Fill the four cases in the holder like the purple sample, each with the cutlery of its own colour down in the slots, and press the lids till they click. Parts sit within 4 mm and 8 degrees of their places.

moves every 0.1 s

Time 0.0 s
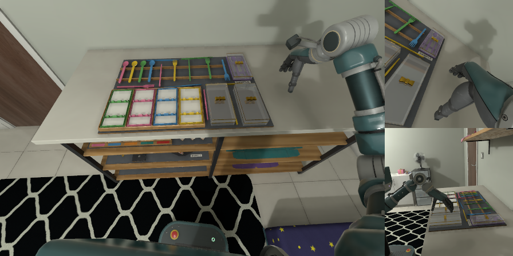C555 R585592369501600500510500599096t515488623i521606624m504606625r487607622l472604602e603584275 E506555

R499500499
B502502504
B507507513
B514516526
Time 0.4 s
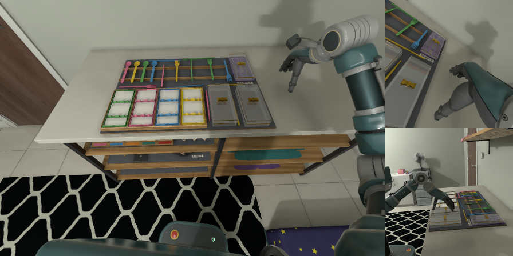C555 R585592370500600500511500599096t515488623i521606624m504606625r487607622l472604602e604584275 E506555

B522525540
B529533552
B534539563
B537544570
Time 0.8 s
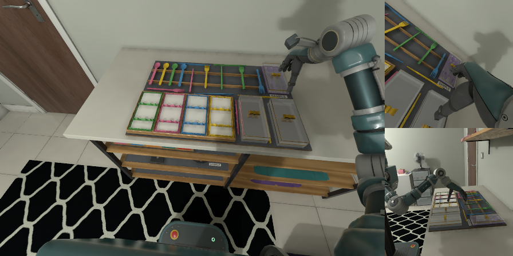C555 R585592370500600500510500599096t515488623i521606624m504606625r487607622l472604602e602584276 E506555

B539548577
B541550580
B542551582
B542551581
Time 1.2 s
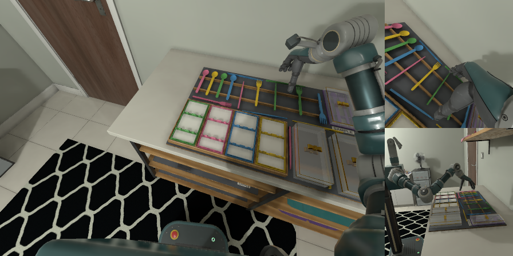C555 R585592369500600500510500599096t515488623i521606624m504606625r487607622l472604602e607583270 E506555

B540549578
B537545573
B533540565
B529533555
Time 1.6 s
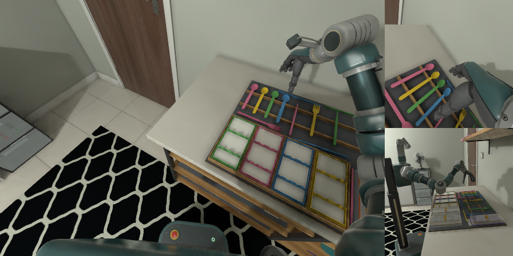C555 R586592369501600500510500599096t515488623i521606624m504606625r487607622l472604602e607583271 E506555

B523526543
B517518531
B510511517
hold
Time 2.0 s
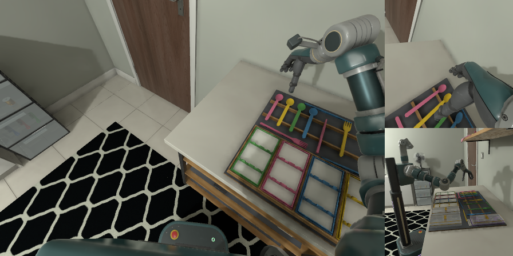C555 R586592369501600500510500599096t515488623i521606624m504606625r487607622l472604602e605583274 E506555

hold
hold
hold
hold
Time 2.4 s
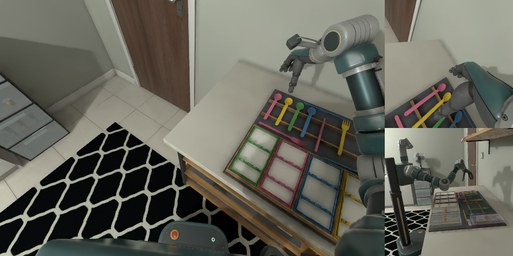C555 R585592369500600500510500599096t515488623i521606624m504606625r487607622l472604602e603584276 E506555

hold
hold
hold
R499500499 E499500
E486500
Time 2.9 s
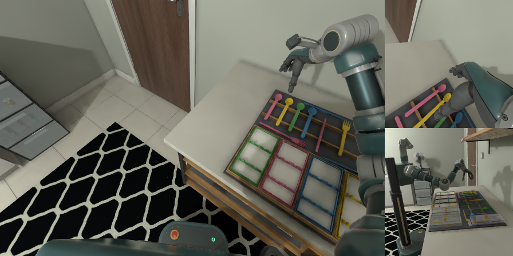C555 R585592369500600500510500599096t515488623i521606624m504606625r487607622l472604602e603584276 E506555

E460500
E426500
E392500
E366500
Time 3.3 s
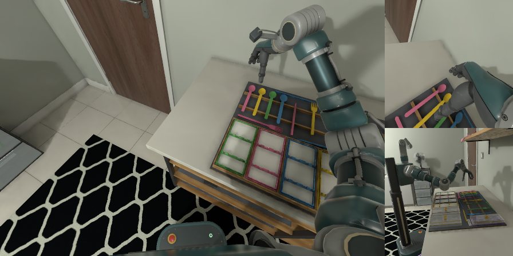C555 R551592386500600500487500599096t515488623i521606624m504606625r487607622l472604602e590583299 E493555

E353500
E353500
E367500
E393500
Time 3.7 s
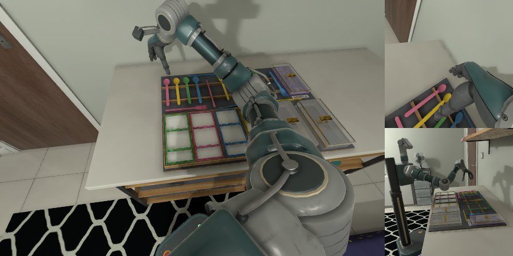C555 R456592389500600500434500575096t515488623i521606624m504606625r487607622l472604602e537583339 E459555

E429500
hold
hold
hold
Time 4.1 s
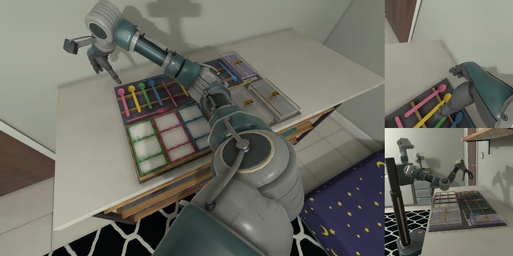C555 R419592374500600501418500557096t515488623i521606624m504606625r487607622l472604602e510583345 E445555

hold
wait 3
Rm500497500
Ri498500500m500480498r500487501l500497502
Ri496500500m500453483r500460494l502476507
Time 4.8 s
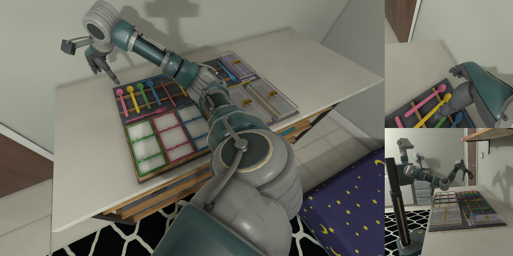C555 R418592374500600500417500556096t515488623i521606624m504599625r488603622l472604603e510583345 E444555

Ri495500500m502445459r502440468l506444494
Rm503463455r503451451l507440465
Ri498500500m502486469r503478455l504465454
Rl501493468
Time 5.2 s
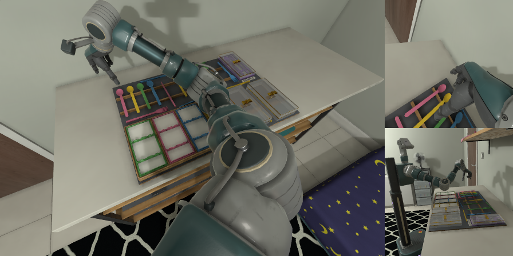C555 R418592374500600500417500556071t515488623i516604624m506544578r490540575l479537574e510583345 E444555

Rl500501487
Rm500500499r500500497
Rl501500497
R502501499
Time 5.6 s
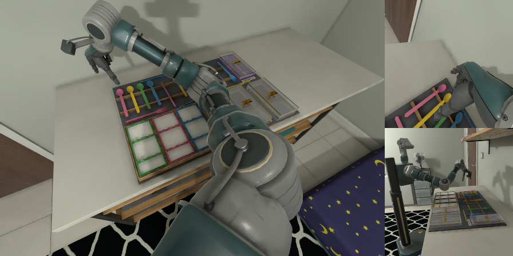C555 R419592374500600500417500556072t515488623i515606624m506543575r490540566l479539560e510583345 E444555

R505503500500499501500e503503499
R508505502500498501500e505507498
R511506503500498501500e507509497
R513507505500498502500e509511496
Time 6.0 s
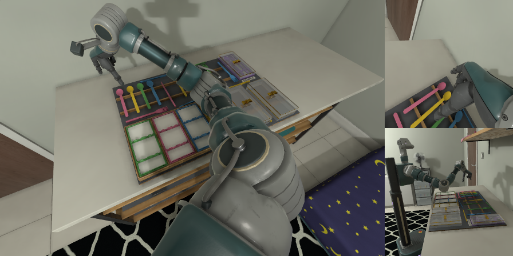C555 R422594375499600500416499555072t515488623i515606624m506543575r490540566l479539560e512586344 E444555

R517508506501497502500e513513495
R521510508501497502500e516515494
R526511511502498502500e519516493
R531511513502498503500e521517491
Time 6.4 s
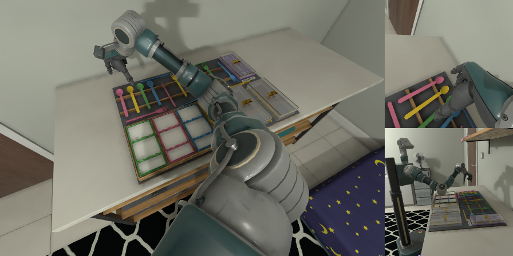C555 R431597379495600502414495551072t515488623i515606624m506543575r490540566l479539560e519593341 E444555

R536511515504498502500e524517490
R541511517505498502500e527516489
R546510518506499501500e529515488
R551508519508500500500e531513486
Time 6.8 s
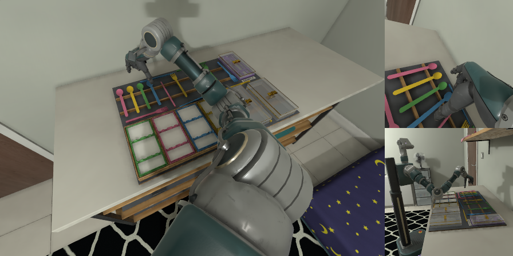C555 R448601387493599509413489549072t515488623i515606624m506543575r490540566l479539560e530600336 E444555

R555505518509500499500e533511485
R558503517510500498500e535508485
R561501515509501498500e536505484
R562500511507502497500
